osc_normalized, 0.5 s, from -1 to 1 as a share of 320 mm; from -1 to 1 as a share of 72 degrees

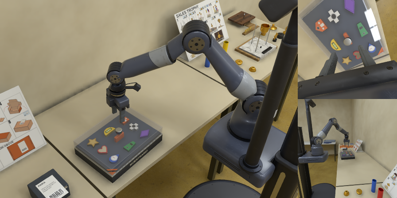R 472 363 204, 0 0 -100, -98 18 0, 55. Base. Camera -380 1050 1232, 53 -54 -65, -70 -71 2

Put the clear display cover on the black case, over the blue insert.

done
